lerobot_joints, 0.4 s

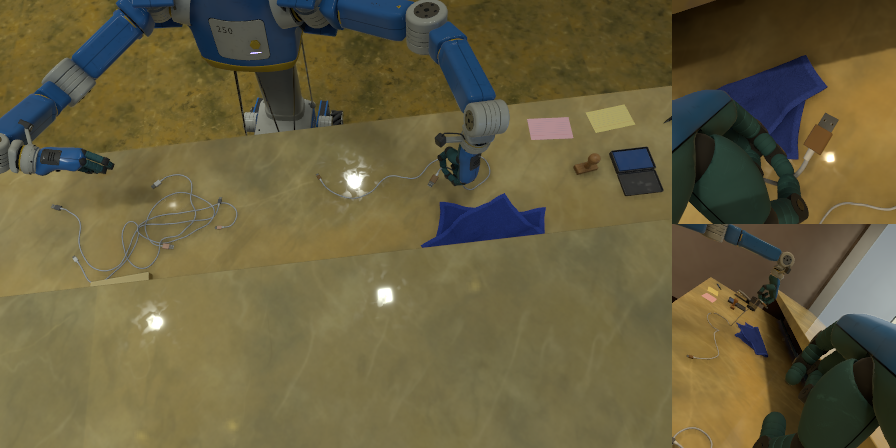R joints 66 50 -18 57 121 -101 -53, 609 -221 297, -14 45 -88, 7 89 45, 17, tips 17 24 107, 17 70 108, 6 43 74. L joints 70 88 -60 55 100 -98 27, 515 577 221, -39 -46 -80, -64 -50 59, 0, tips 18 -36 106, 20 -49 107, 7 -45 63. Torso joints 526. Base. Camera 1065 407 1226, -36 -7 -93, -9 100 -5
{"right_j1.pos": 65.6, "right_j2.pos": 50.0, "right_j3.pos": -18.4, "right_j4.pos": 57.5, "right_j5.pos": 121.3, "right_j6.pos": -101.4, "right_j7.pos": -53.4, "right_grip.pos": 18, "right_thumb_x.pos": 17.0, "right_thumb_y.pos": 24.4, "right_thumb_z.pos": 106.5, "right_index_x.pos": 16.9, "right_index_y.pos": 69.9, "right_index_z.pos": 107.5, "right_middle_x.pos": 6.5, "right_middle_y.pos": 43.1, "right_middle_z.pos": 73.8, "left_j1.pos": 70.3, "left_j2.pos": 88.0, "left_j3.pos": -59.7, "left_j4.pos": 54.7, "left_j5.pos": 99.6, "left_j6.pos": -97.7, "left_j7.pos": 27.1, "left_grip.pos": 0, "left_thumb_x.pos": 17.7, "left_thumb_y.pos": -36.0, "left_thumb_z.pos": 106.4, "left_index_x.pos": 19.5, "left_index_y.pos": -48.8, "left_index_z.pos": 107.4, "left_middle_x.pos": 6.6, "left_middle_y.pos": -45.0, "left_middle_z.pos": 62.9, "t1.pos": 525.7, "forward.pos": 0.0, "left.pos": 0.0, "turn_left.pos": 0.0}

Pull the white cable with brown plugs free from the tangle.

{"right_j1.pos": 65.6, "right_j2.pos": 50.0, "right_j3.pos": -18.3, "right_j4.pos": 57.5, "right_j5.pos": 121.4, "right_j6.pos": -101.3, "right_j7.pos": -53.3, "right_grip.pos": 18, "right_thumb_x.pos": 16.9, "right_thumb_y.pos": 24.2, "right_thumb_z.pos": 106.5, "right_index_x.pos": 16.8, "right_index_y.pos": 69.8, "right_index_z.pos": 107.4, "right_middle_x.pos": 6.5, "right_middle_y.pos": 43.2, "right_middle_z.pos": 73.8, "left_j1.pos": 66.6, "left_j2.pos": 89.8, "left_j3.pos": -58.8, "left_j4.pos": 62.1, "left_j5.pos": 102.5, "left_j6.pos": -99.3, "left_j7.pos": 15.9, "left_grip.pos": 1, "left_thumb_x.pos": 18.5, "left_thumb_y.pos": -45.0, "left_thumb_z.pos": 101.5, "left_index_x.pos": 21.5, "left_index_y.pos": -40.4, "left_index_z.pos": 101.6, "left_middle_x.pos": 6.5, "left_middle_y.pos": -45.1, "left_middle_z.pos": 62.9, "t1.pos": 525.7, "forward.pos": 0.0, "left.pos": 0.0, "turn_left.pos": 0.0}
